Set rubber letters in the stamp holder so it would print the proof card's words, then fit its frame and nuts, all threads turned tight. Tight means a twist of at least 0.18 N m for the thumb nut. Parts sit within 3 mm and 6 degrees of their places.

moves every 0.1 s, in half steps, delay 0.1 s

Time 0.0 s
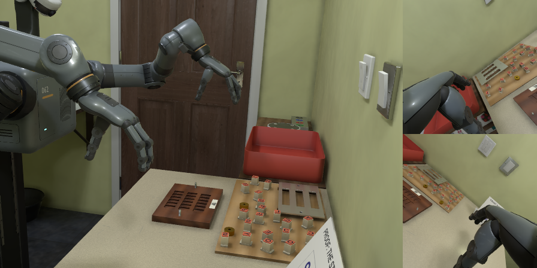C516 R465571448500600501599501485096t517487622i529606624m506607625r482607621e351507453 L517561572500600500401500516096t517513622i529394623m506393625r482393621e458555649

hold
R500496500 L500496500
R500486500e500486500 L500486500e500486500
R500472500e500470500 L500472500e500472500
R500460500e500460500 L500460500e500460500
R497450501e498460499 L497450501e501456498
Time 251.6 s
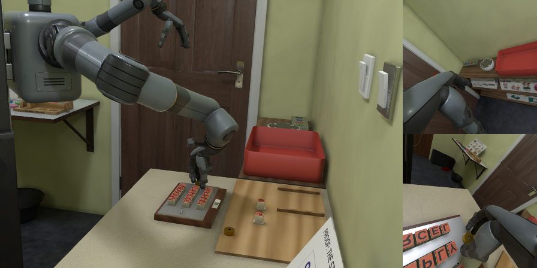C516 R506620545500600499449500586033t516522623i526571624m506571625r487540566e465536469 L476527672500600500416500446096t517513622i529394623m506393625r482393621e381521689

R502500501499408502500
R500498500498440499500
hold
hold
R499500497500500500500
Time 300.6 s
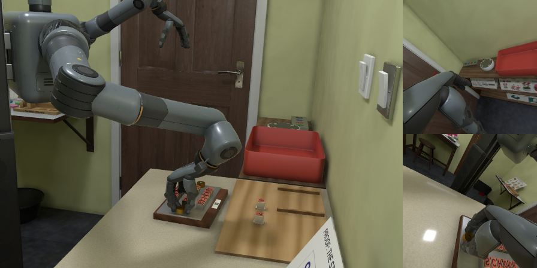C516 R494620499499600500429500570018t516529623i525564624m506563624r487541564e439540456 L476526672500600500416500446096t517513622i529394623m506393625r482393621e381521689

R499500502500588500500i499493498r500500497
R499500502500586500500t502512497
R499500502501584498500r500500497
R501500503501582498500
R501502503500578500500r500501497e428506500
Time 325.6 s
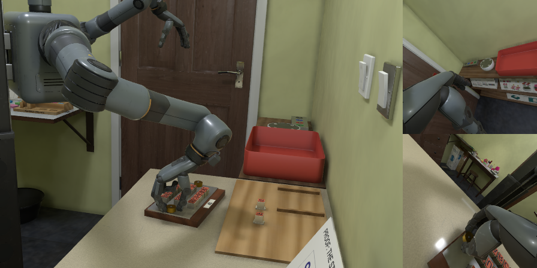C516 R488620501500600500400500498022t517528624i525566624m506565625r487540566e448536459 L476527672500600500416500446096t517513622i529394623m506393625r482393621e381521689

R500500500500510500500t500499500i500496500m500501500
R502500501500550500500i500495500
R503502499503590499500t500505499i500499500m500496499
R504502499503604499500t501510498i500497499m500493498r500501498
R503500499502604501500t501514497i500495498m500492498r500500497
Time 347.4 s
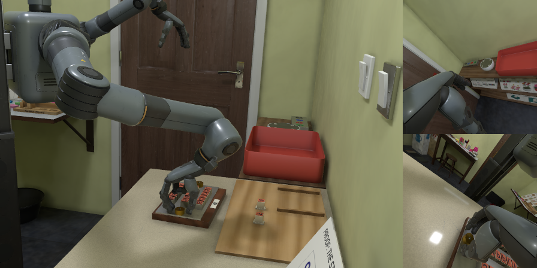C516 R493620497501600500406501533033t516522623i526572624m506572624r487540566e445540458 L476527672500600500416500446096t517513622i529394623m506393625r482393621e381521689

R501500503499478502500r500500501
R502500505497460501500e530490511
R503500503498452499500
R502498501500452500500
R499500502500470500500
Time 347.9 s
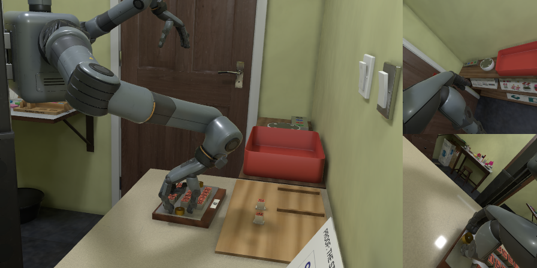C516 R494620498500600500400500499033t517522623i526572624m506572624r487540567e450538460 L476527672500600500416500446096t517513622i529394623m506393625r482393621e381521689

Rt500501500i500499500m500497500
Rt500504500i500496500m500495500
Rm500495500
Ri500496500m500495500
Rt500503500i500496500m500495500
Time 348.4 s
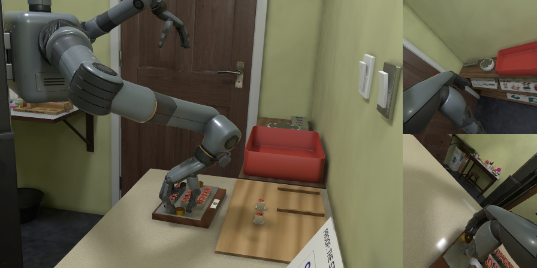C516 R494620498501600500400500495025t517526623i525568624m506566625r487540567e451538460 L476527672500600500416500446096t517513622i529394623m506393625r482393621e381521689

Rm500495500
Rt500503501i500496501m500501500
Rt500503500i500496500m500501499
Rt500499500i500495500
Rt501514496i499493497m500491497r500500499
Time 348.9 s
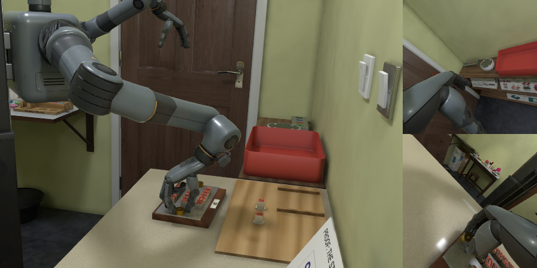C516 R494620498500600500400500495021t517527624i525564625m506566624r487540567e451538460 L476527672500600500416500446096t517513622i529394623m506393625r482393621e381521689

Rt503528489i499486494m500484494r500500497
Rt505539482i498481492m500480491
Rr500500497
Rt504531487i499484494m500485493r500500497
Rt503526491i499487496m500487495r500500497
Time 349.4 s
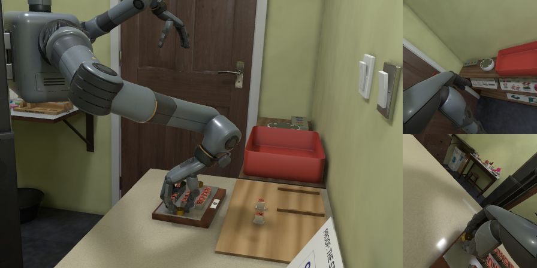C516 R494620498500600500400500495016t517530623i525563624m506563624r487540563e451538460 L476527672500600500416500446096t517513622i529394623m506393625r482393621e381521689

Rt503526490r500500497
Rr500500497
R500502500
R500506500i499486495m500486494r500501498
R500508500
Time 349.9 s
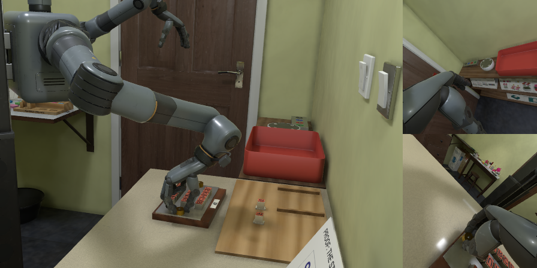C516 R494620498500600500400500495016t517530623i525563624m506563624r487541558e451538460 L476527672500600500416500446096t517513622i529394623m506393625r482393621e381521689

R500510500500502500500t503529488i499484494m500484493r500501498
R500510500500514500500t504533485i499482493m500483492r500501499
R500508500500528500500t505536483i498481492m500481491r500501499 L503500499
R500508500502536501500
R500508500502534501500
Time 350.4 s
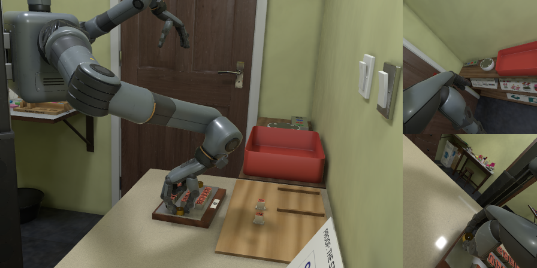C516 R494620498500600500401500512016t516530623i525562624m506563624r486542557e449539460 L476527672500600500416500446096t517513622i529394623m506393625r482393621e381521689

R500508500500522500500
hold
hold
R502508501501514498500
R502508501501528498500
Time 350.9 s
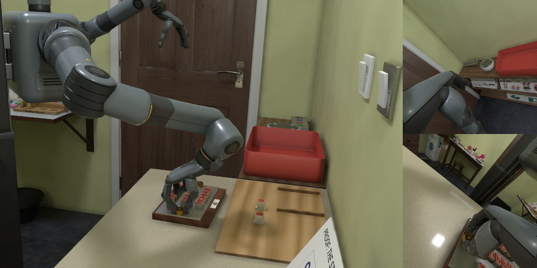C516 R494620498500600499403500525016t515530623i525562624m506564624r486542557e447540459 L476527672500600500416500446096t517513622i529394623m506393625r482393621e381521689

R501508503500532500500
R502510501500530500500
R502508501500520500500
hold
Rt509536483i499482493m500480490
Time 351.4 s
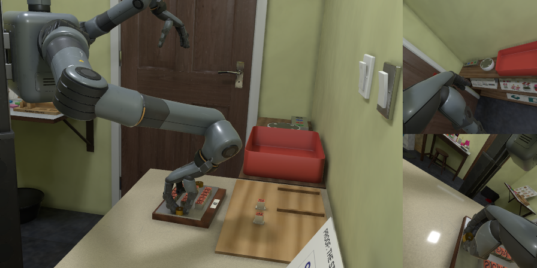C516 R494620498500600499410500544016t514531623i525562624m506564624r486542557e444540458 L476526672500600500416500446096t517513622i529394623m506393625r482393621e381521689

hold
R502508501501504498500
R502508501501516498500
R502508501500528500500
R502508501500532500500
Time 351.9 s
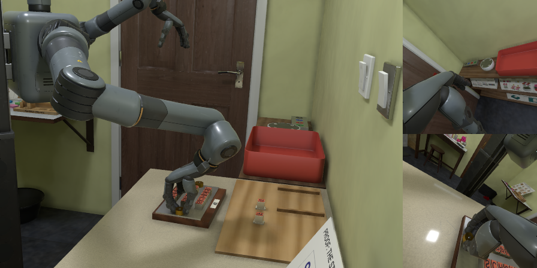C516 R494620498500600500415500553016t515531623i525562624m506563624r486542557e442541457 L476526672500600500416500446096t517513622i529394623m506393625r482393621e381521689

R502508501500530500500
R502508501500520500500
Rt510536483
hold
hold
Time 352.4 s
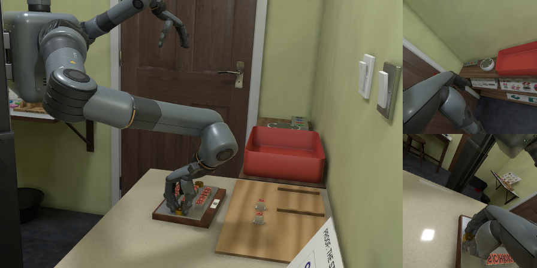C516 R493620498500600500424500564016t515531623i525562624m506563624r486542557e439541457 L476526672500600500416500446096t517513622i529394623m506393625r482393621e381521689

R502508501500520500500
R502508501500536500500e475504493
R502508501501528498500e483500494
hold
hold
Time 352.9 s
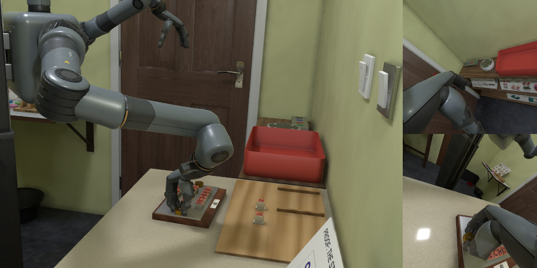C516 R493620498500600500435501576016t514531623i525562624m506564624r486542557e436541455 L476526672500600500416500446096t517513622i529394623m506393625r482393621e381521689

hold
R504508501500510500500t511536483
R504508501500516500500
R504508499500512500500
hold
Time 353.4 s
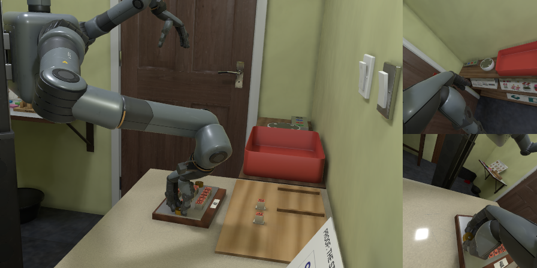C516 R493620498500600500440500580016t515530623i525562624m506563624r486542557e434541455 L476526672500600500416500446096t517513622i529394623m506393625r482393621e381521689

R504508499500504500500
hold
Rt508528489i499487496m500484493
R502504501500500500500t503510497i500495499m500494498
R499502502t500499500i500501500m500501500
R500500500498500499500t500499500i500501500
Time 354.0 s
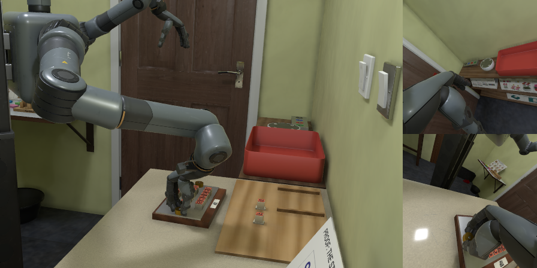C516 R493620498500600500440500580018t515529623i525563624m506564624r486542557e434541455 L476527672500600500416500446096t517513622i529394623m506393625r482393621e381521689

R500500500t500499500i500502500m500502500
R500498500500500500500t500499500i500502500m500502500
Rt501494500i501506500m500506500r500499502
R500498500t501493500i501507500m500506500r500499505
Rt501495500m500504500r500499505
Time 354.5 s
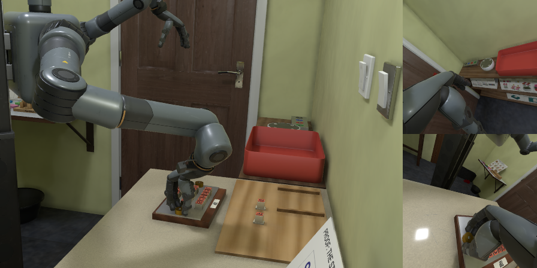C516 R494620498500600499440501580030t516523623i526569624m506570624r487542559e434541455 L476526672500600500416500446096t517513622i529394623m506393625r482393621e381521689

Rt501499500i500502500r500499506
Rr500499505
Rr500499504
R500498500
Rr500500501
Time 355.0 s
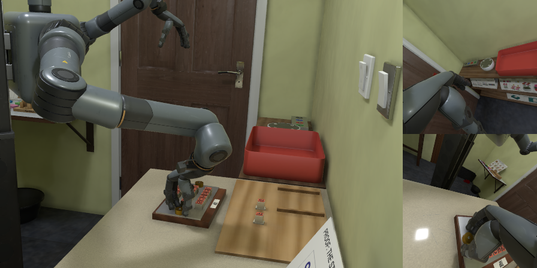C516 R493619498500600499440501580033t517522623i526571624m506571624r487540566e434541455 L476526672500600500416500446096t517513622i529394623m506393625r482393621e381521689

R500490500
R498480499
R498474499
R501474504
R507478524500496500500
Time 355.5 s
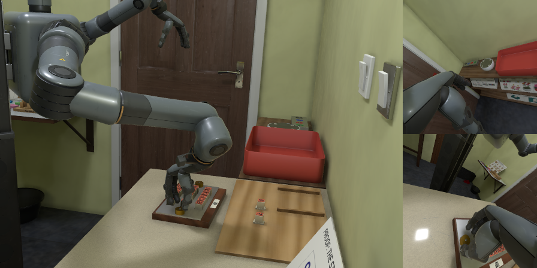C516 R493614498500600499440501580033t517522623i526571624m506571624r487540566e433539454 L476526672500600500416500446096t517513622i529394623m506393625r482393621e381521689

R513484547500490500500
R523488578500484500500
R529490604500478500500
R531494615500476500500
R531498615502478501500
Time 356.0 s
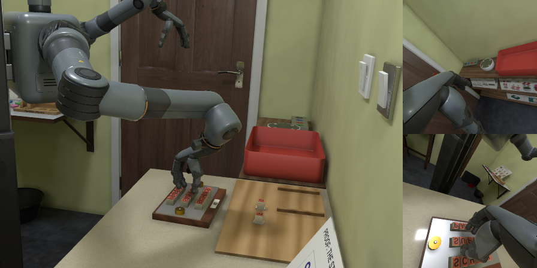C516 R499611521500600499428501569033t517522623i526571624m506571624r487540566e449542461 L476527672500600500416500446096t517513622i529394623m506393625r482393621e381521689

R532504613503478499500
R528508606503480499500
R522508582501484498500
R514508552501490498500
R506506525503496499500
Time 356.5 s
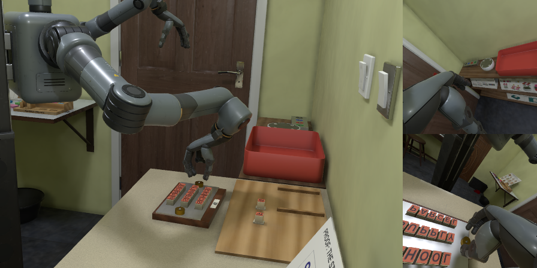C516 R506613546500600499417500556033t517522623i526571624m506571624r487540566e465552476 L476527672500600500416500446096t517513622i529394623m506393625r482393621e381521689

hold
hold
R501498498500500500500
hold
R500502500
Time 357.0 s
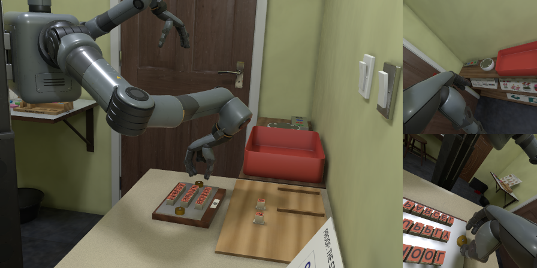C516 R506614546500600500417500556033t517522623i526571624m506571624r487540566e466552477 L476527672500600500416500446096t517513622i529394623m506393625r482393621e381521689

R499508497
R499514496
R499516497
R498514499500498500500
R500512500
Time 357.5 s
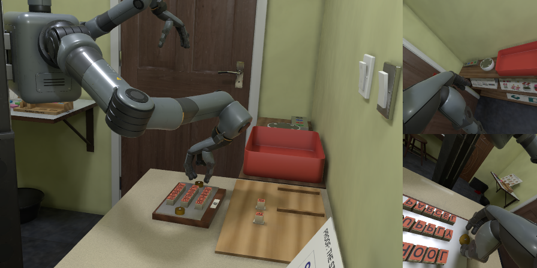C516 R506617546500600500416500555033t517522623i526571624m506571624r487540566e465553477 L476527672500600500416500446096t517513622i529394623m506393625r482393621e381521689

R500512500
R500512500
R500510500
hold
hold
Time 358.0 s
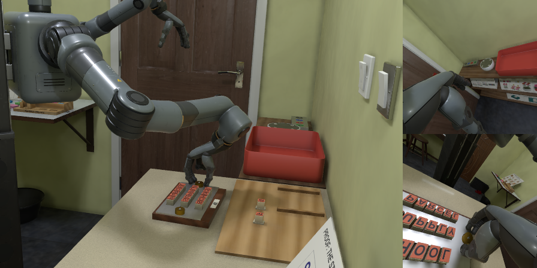C516 R506620546500600500416500555033t517522623i526571624m506571624r487540566e465555478 L476527672500600500416500446096t517513622i529394623m506393625r482393621e381521689

R500500500
Rt500502500i500499500m500498500
Rt500504500i500496500m500496500
Rm500496500
Rt500503500i500496500m500496500
Rt500503500i500496500m500496500
Rm500496500
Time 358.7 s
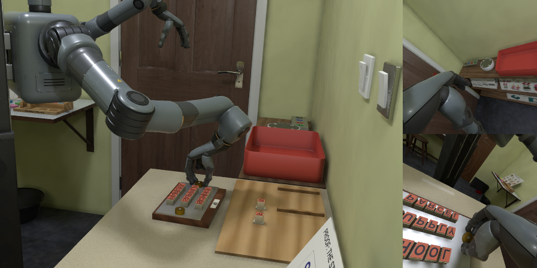C516 R506620546500600500416500555024t517526623i525567624m506566624r487540566e465555478 L476527672500600500416500446096t517513622i529394623m506393625r482393621e381521689

Rt500503500i500496500m500498500
Rt500500501i500501500m500501500
Rt501513497i500494499m500493498r500500499
Rt503527490i499487496m500486494r500500497
Rt505537483i498481493m500481491
Rr500500497
Rt504536483i498480492m500479490r500500497
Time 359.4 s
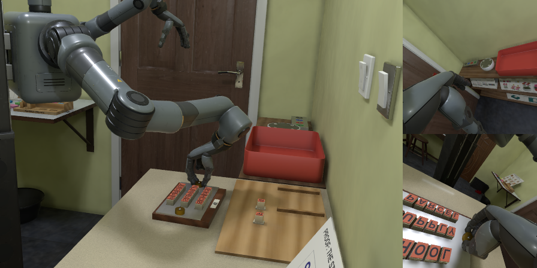C516 R506620546500600500416500555016t517531623i525563624m506564624r487540564e465555478 L476527672500600500416500446096t517513622i529394623m506393625r482393621e381521689

Rt503530487i499483494m500482492
Rt502525491i499486496m500485494r500500497
R500502500t502525490
R500506500t502526490r500501497
R500508500t503528489i499485495m500484493
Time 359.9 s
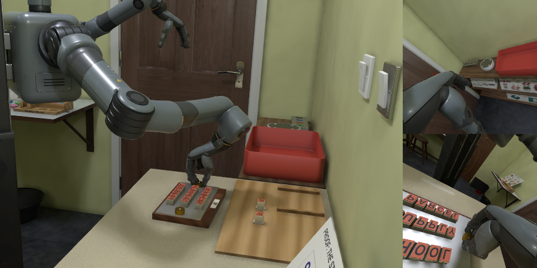C516 R506620546500600500416500555016t517531623i525563625m506564624r487541559e465555478 L476526672500600500416500446096t517513622i529394623m506393625r482393621e381521689

R500510500500504500500t503531487i499483494m500482492r500501498
R500510500500518500500t504535484i499482493m500481491r500501499
R500510500500532500500t504537482i498481492m500480490r500501499
R499510502500540500500r500501499
R499508502500540500500
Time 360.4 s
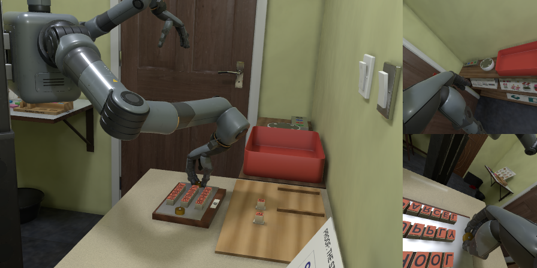C516 R506620546500600500429500571016t514530623i525562624m506563624r487542557e461555475 L476526672500600500416500446096t517513622i529394623m506393625r482393621e381521689

R502508501500524500500
R502508501500508500500
Rt511537482
hold
R504508501500504500500
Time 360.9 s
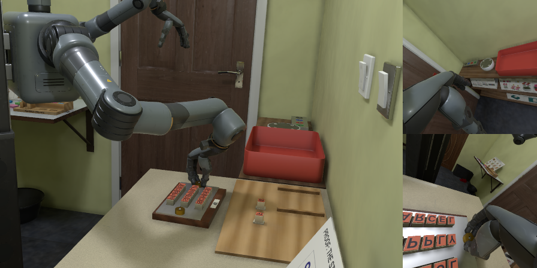C516 R505620546500600500437500578015t513530623i525561624m506563624r486543556e459554473 L476526672500600500416500446096t517513622i529394623m506393625r482393621e381521689

R501508503500516500500
R501508503500526500500
R501508503500532500500t512537482e484494486
R501508503500532500500
R502508501500520500500
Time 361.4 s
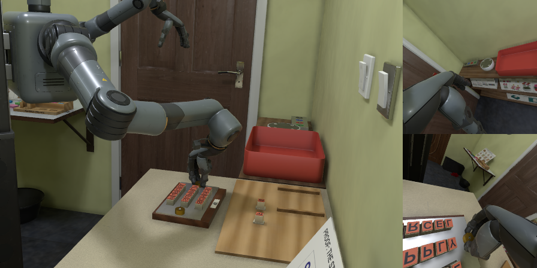C516 R505620546500600500455500589015t512530622i525561624m506563624r486543556e455553469 L476526672500600500416500446096t517513622i529394623m506393625r482393621e381521689

R502508501500508500500t514538482i499484494
hold
hold
R502504501t511529489i499487496m500485494
R500500500500500500500t503511497i500496498m500495498
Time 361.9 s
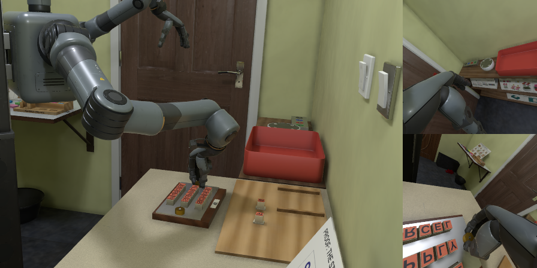C516 R505620546500600500457500590016t513530623i525561624m506563624r486543556e455553469 L476526672500600500416500446096t517513622i529394623m506393625r482393621e381521689

R500500500t499500500i500501500m500501500
R502500501t499499500
R502498501t500499500i500502500m500501500
Rt500499500i500502500m500502500
R500498500t501494500i501506500m500506500r500499502
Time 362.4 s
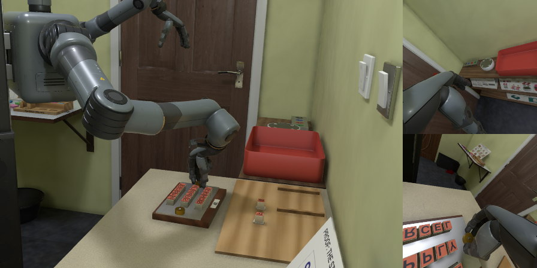C516 R506620546500600500457500590022t512527623i525564624m506566625r486543556e455553469 L476526672500600500416500446096t517513622i529394623m506393625r482393621e381521689

R500496500t504493500i501509501m500507500r500499505
Rt504495500i501507501m500504500r500499505
Rt503499500i500503500r500499506
Rr500499505
Rr500499504
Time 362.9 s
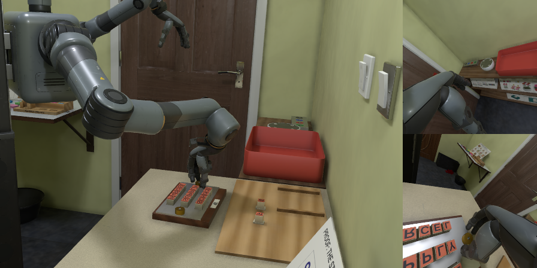C516 R506619546500600500457500590034t516521623i526572624m506572625r487541564e455552469 L476526672500600500416500446096t517513622i529394623m506393625r482393621e381521689

Rt501501500
R500490500r500500501
R498480499r500500501
R498468499
R497458501t500496500i500504500m500504500
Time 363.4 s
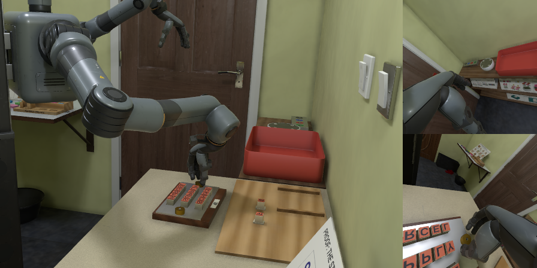C516 R506615546501600500457500590033t517522623i526572624m506572625r487540567e455551468 L476527672500600500416500446096t517513622i529394623m506393625r482393621e381521689

R488446504t500491500i501508500m500509500
R477436505m500508500
R468438508
R463444508
R468458508
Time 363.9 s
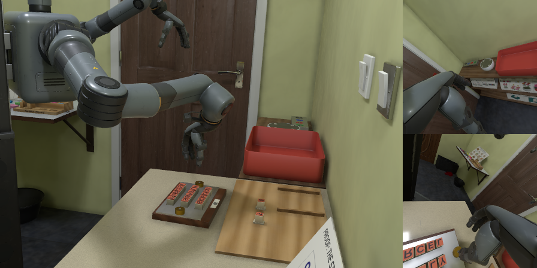C516 R499599547501600500457500590050t517514623i527579624m506580625r487540567e452544463 L476527672500600500416500446096t517513622i529394623m506393625r482393621e381521689

R477474505
R489488502
hold
hold
hold
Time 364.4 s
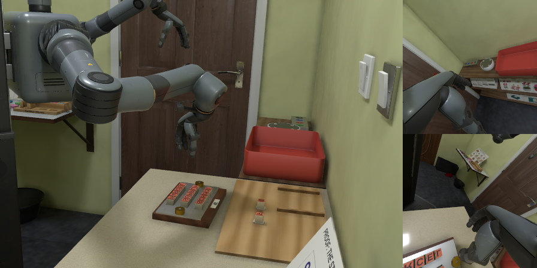C516 R496596548500600500457500590050t517513623i527580624m506580625r487540567e451543462 L476527672500600500416500446096t517513622i529394623m506393625r482393621e381521689

hold
R498500499
hold
hold
hold
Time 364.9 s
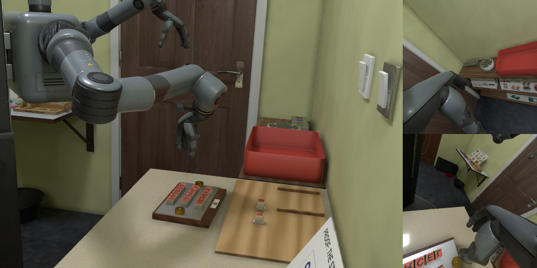C516 R496596548500600500457500590050t517513623i527580624m506580625r487540567e451543462 L476527672500600500416500446096t517513622i529394623m506393625r482393621e381521689

done
